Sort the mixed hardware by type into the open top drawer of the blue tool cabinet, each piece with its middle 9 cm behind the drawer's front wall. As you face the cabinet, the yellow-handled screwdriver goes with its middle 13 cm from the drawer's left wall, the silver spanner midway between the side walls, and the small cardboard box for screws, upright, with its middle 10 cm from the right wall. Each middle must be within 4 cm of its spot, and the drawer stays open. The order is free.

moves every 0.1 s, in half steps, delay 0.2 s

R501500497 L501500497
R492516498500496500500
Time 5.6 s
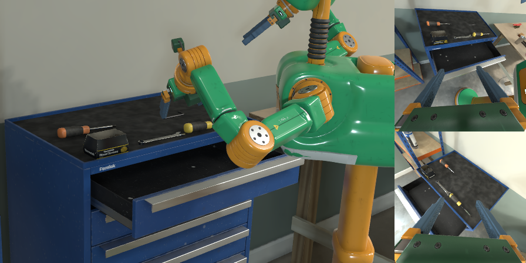C518 R542591745428569506510502599080e610587715 L498609614489564576589472537080e532603543

R478540496502488499500
R465560494502480499500 L502500499
R456574494502476499490
R453582493504476498500
R453584493504474498490
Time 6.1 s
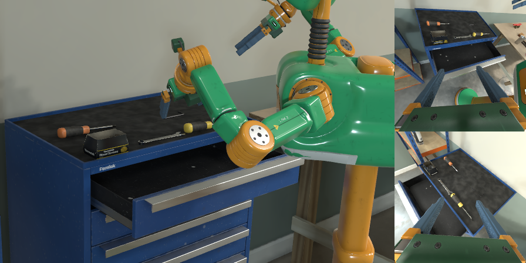C518 R536601744428569499499501600071e609591716 L498609614489565576589472537080e532603543

R455584492504474498500
R455584492504476498500
R456584494504476500500
R457584496504476500500
R461582496504480498500
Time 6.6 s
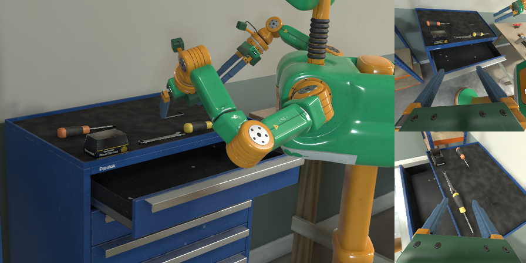C518 R523625742431570483475499597060e603597721 L498609614489565576589472537080e532603543

R466580496504482498500
R476570497504486500500
R486556499503492501500
R496534500
R500512500502500499500
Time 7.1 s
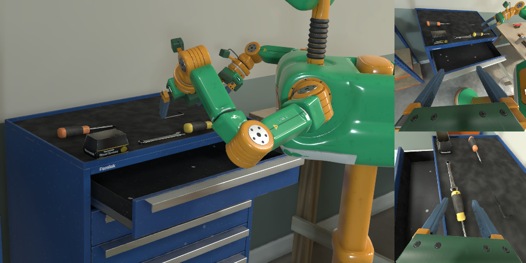C518 R513646741435570472457497590060e592599726 L497609615489565576589472537080e532603543

hold
hold
hold
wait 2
R503498496
R503498494
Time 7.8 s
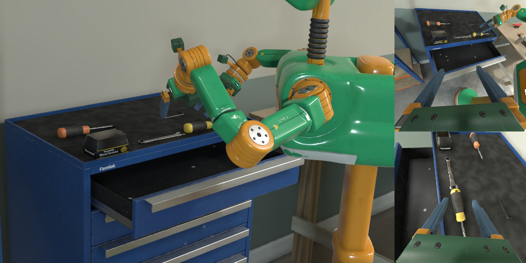C518 R512649742435571472457497590060e591599726 L498609614489565576589472537080e532603543

hold
hold
R502504499
R502524499500498500500
R503544496
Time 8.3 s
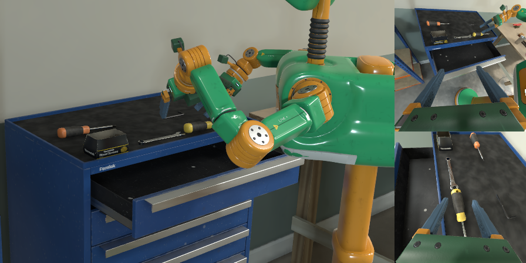C518 R513649741435571472457497590060e591599726 L498609614489565576589472537080e532603543

R504546498e493516499
R504538498e495514498
R504522498e494504501
R502510499
R502502499
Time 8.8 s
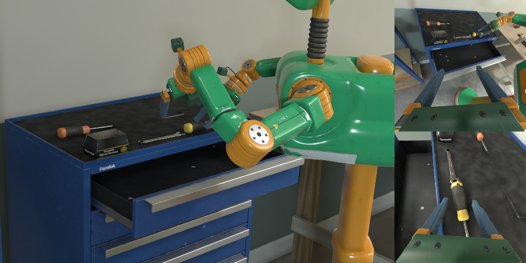C518 R513659741435570471456497590060e589602726 L498609615489565576589472537080e532603543

hold
R503498496500500500460
R503500496500500500460
R502500499500500500460
R502500499500500500490
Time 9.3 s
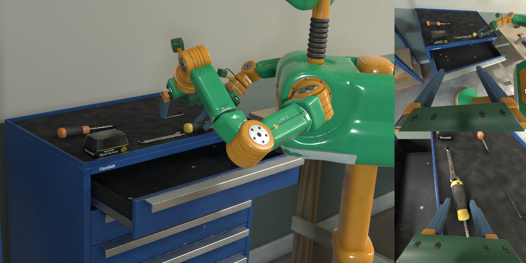C518 R513660741435571471456497590037e588602726 L498609614489565576589472537080e532603543

R502500499502500499490
R502500499502500499490
hold
hold
hold
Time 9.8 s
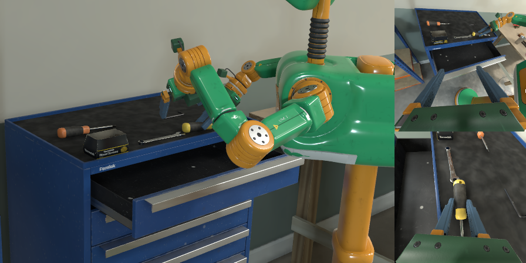C518 R513660741436571471456497590031e588602726 L498609614489565576589472537080e532603543

hold
R501468497
R501438493500498500500
R490436465498494501500
R475450432498490501500
R463468411498486501500
R458486402498484501500
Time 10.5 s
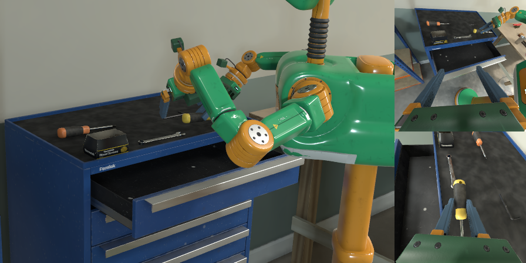C518 R511649737437571470454497589030e591599726 L498609615489565576589472537080e533603543

R458498398496484502500e474500507
R458504398496484502500
R461506398498484501500
R461510398498486501500
R461514398497486499500
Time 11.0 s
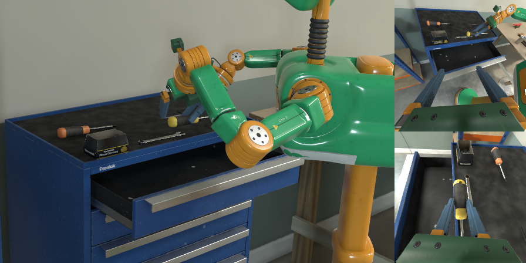C518 R500647714441571462444497583030e586598727 L497609614489565576589472537080e532603543

R461518398497484499500
R462522400498484501500
R462526405498486501500
R463532406498486501500
R466540407498488501500e405498472
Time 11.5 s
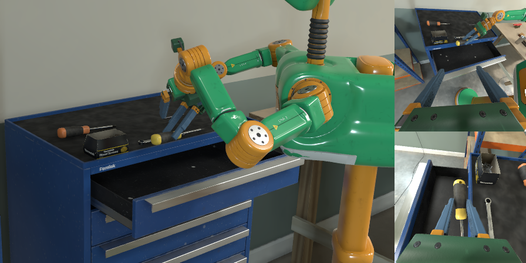C518 R488653685448571453432499573030e564595728 L497609614489565575589472537080e532603543

R469548412498488501500e408506461
R469556421500488500500e419520455
R474570430500490500500
R478578443501492502500
R486578466501496502500
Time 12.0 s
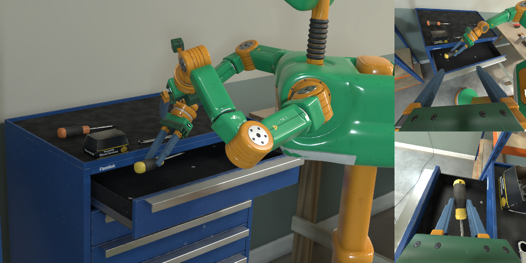C518 R478667662455571446424500564030e541600717 L497609614489565576589472537080e533603543

R494574485
R500560496
R503544501
R504532503
R503522501
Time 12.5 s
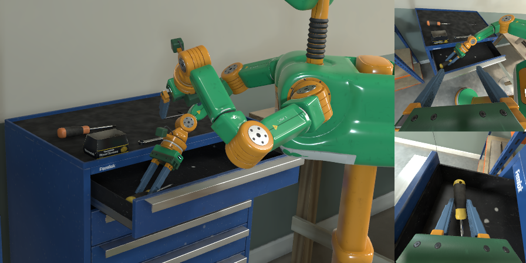C518 R475685654456571444422500562030e538615710 L498609614489565576589472537080e533603542

R503516501
R503512501
R503506501
hold
hold
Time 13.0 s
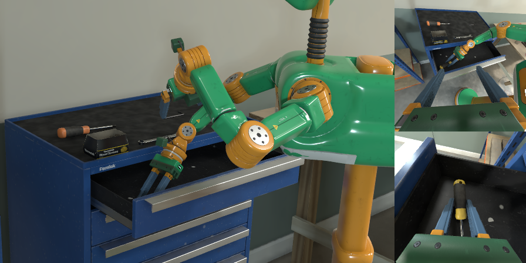C518 R475690655455570444422499562030e539618708 L498609614489564576589472537080e533603543

R503502501501500497514
R503498501501500497518
hold
R503490501
R504464498
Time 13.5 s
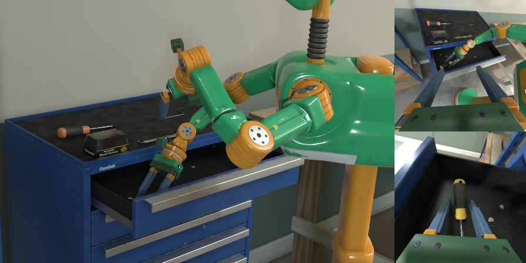C518 R475690655456571445422500562048e538618708 L497609614489565576589472537080e533603543

R503436496
R502414499
R500402500
R495398503
R489398508500502500500
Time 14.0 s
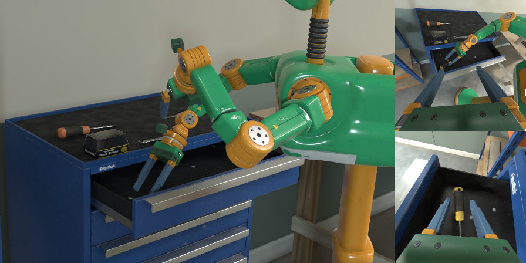C518 R475678655456571445422500563048e537607712 L498609614489564576589472537080e533603543

R480400518501504502500
R471406527501506502500
R458416536501508502500
R447426545503512501500
R438442554505514502500
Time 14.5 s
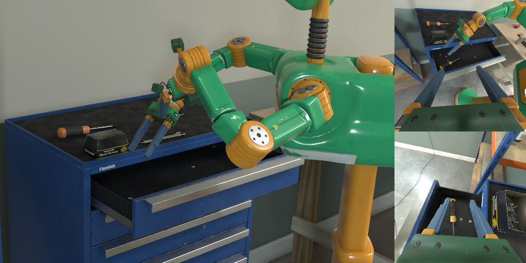C518 R469649661453572448425498566048e540591717 L498609614489564576589472537080e533603543

R431460562505516502516
R430482563505516502500
R435502560505516502531
R454522545505512502500
R475532525504508503500
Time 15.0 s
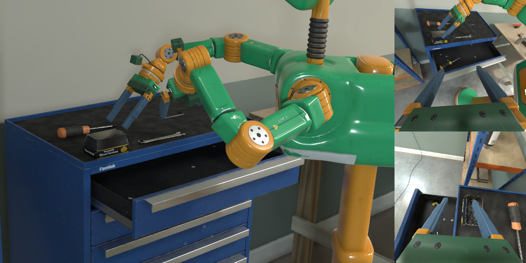C518 R451639676448574458433495574074e532591709 L497609614489565576589472537080e533603543

R491524512
hold
hold
hold
hold
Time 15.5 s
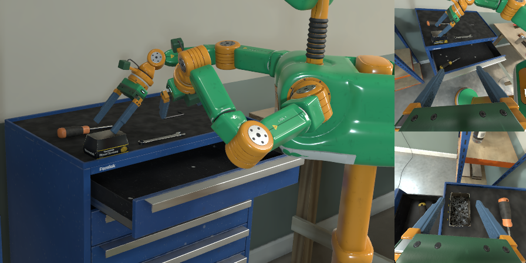C518 R446644681445574461437494577080e530594707 L497609614489565576589472537080e533603542

hold
hold
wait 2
R507518505
R509538509
R507544508
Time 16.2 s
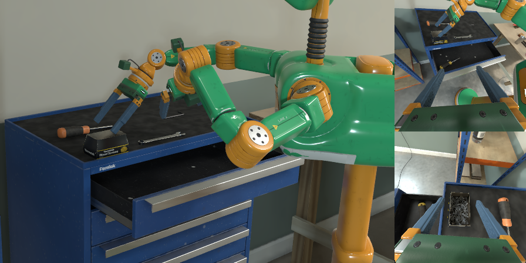C518 R446645681445574462437493577080e530595707 L498609614489564576589472537080e533603542

R505540504
R503532501
R504526500
R505516497
R504506498
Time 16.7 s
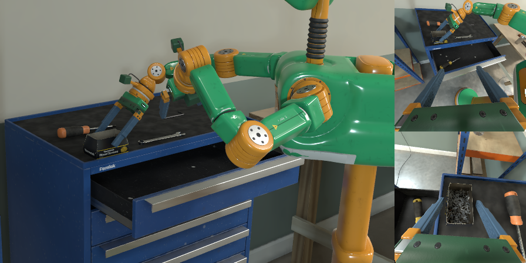C518 R446656683445574461437494577080e530600706 L497609614489565576589472537080e533603542

R504500500
hold
hold
R504498498502500499495
R504500498
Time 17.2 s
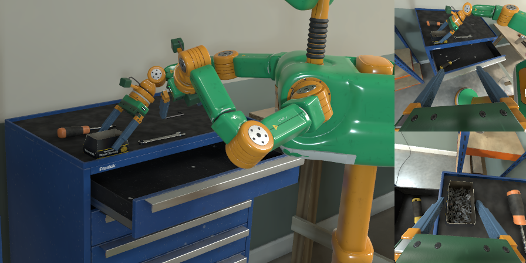C518 R446657683445574461437493577080e530601706 L498609614489565576589472537080e533603542

R504500500501500502495
hold
R503500501500500500495
hold
R504500498500500500495
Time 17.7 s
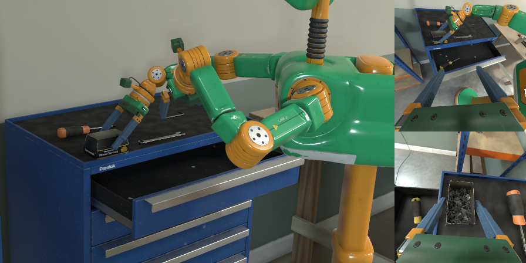C518 R446657683445574462437493577071e530601705 L498609614489564576589472537080e533603542

hold
hold
hold
R504500498501500502505
Re499510498
R504500498500500500500e500520496
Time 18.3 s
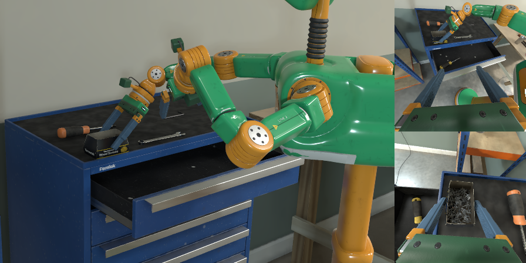C518 R446657683445574462437493577071e530601705 L498609614489565576589472537080e533603543

Re502524495
R504500500e502526495
Re501524493
Re499524489
Re498524488
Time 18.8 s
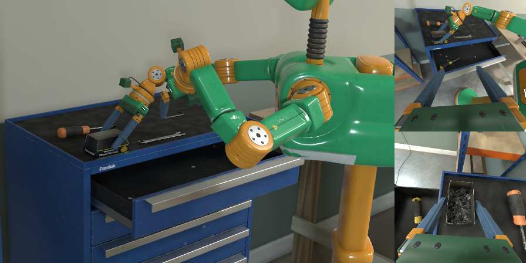C518 R446656682445574462437493577071e531607705 L497609614489564576589472537080e533603543

R504502498e499524485
Re495524482
R504502498e495522482
R504502498500500500500e496520480
R504500498e495518478
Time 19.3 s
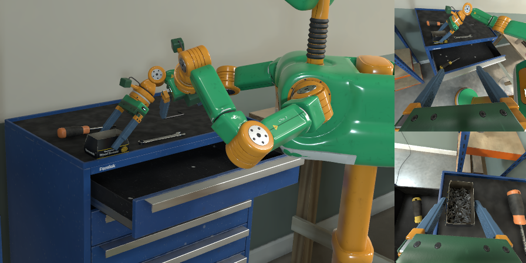C518 R446656683445574462437493577071e531613702 L498609614489565576589472537080e533603543

R504474498e494502489
R506442499e496486505
R527432520499504503500e514494531
R555446543499508503500
R575466559498512501500
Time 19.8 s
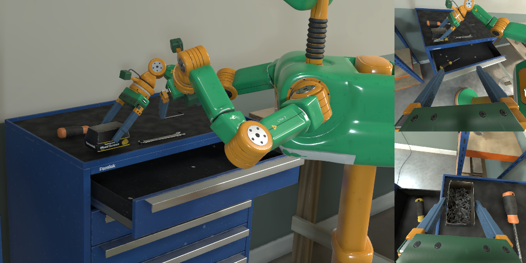C518 R447649683445575462438493578071e530614700 L497609614489565576589472537080e533603543

R583482564497512499500
R586492563496512497500
R589494559498514496500
R591496555499516498500e593490545
R592496548499514498500e592492532
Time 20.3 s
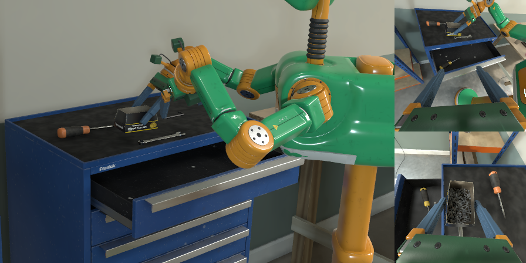C518 R468642700440574468448495585071e549617717 L498609615489564576589472537080e533603543

R595498542498512496500e586502515
R598500538498512496500e578522497
R599502535498514496500
R598504534498514496500
R599506533499514498500
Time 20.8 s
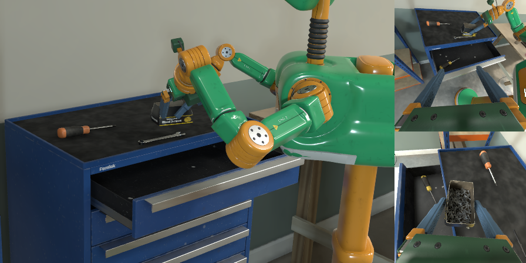C518 R493641715437574476461496592071e574619723 L498609614489564576589472536080e533603543

R601506527499514498500
R601506523498514496500
R601508518496514497500
R601512514497514499500e565508451
R601514511497514499500e574494448
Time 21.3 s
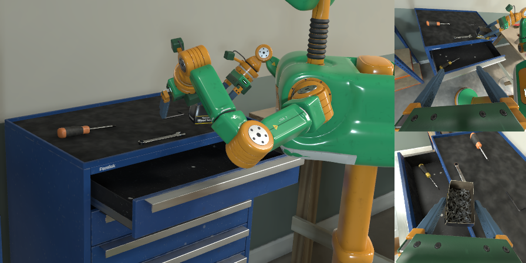C518 R521642724435574485476498597071e592629713 L498609614490565576589472536080e532603543

R598520508497512499500e569490442
R590534506497512499500e551498438
R556564502
R520592498499502498500
R501604497
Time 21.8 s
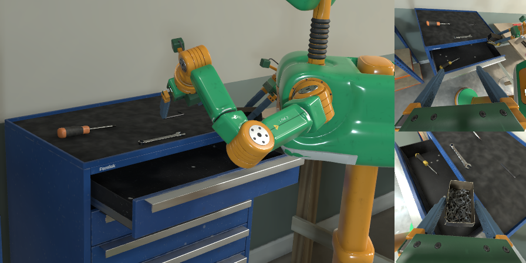C518 R547649728433574493489499599071e609630697 L498609614489565576589472537080e532603543

R498602496
R500592496
R502580495
R502562495
R502546495
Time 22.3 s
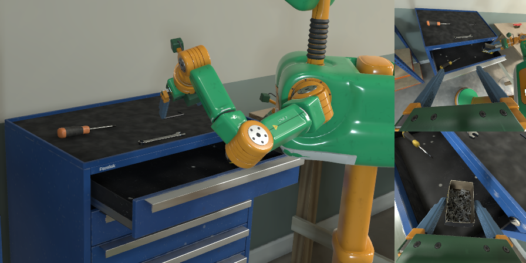C518 R547676728434574493489499599071e607636686 L497609614489565576589472537080e532603543

R500532496
R501526497
R501520497
R501514497e489506497
hold
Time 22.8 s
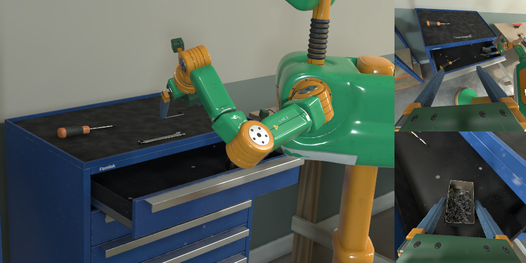C518 R547687728433574493488499599071e604639684 L498609614489565576589472537080e532603543

R500506500
hold
hold
hold
hold
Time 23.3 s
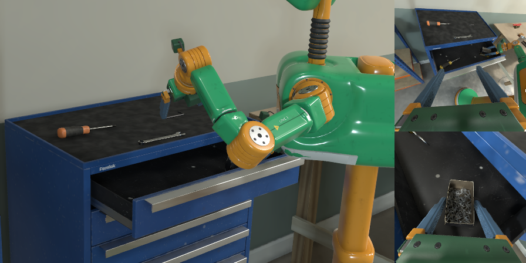C518 R547688727433574493488499599071e603639684 L498609614489564576589472537080e532603543

R499502498497500499510
R499498498
hold
R500492500
R502466499
R501436497
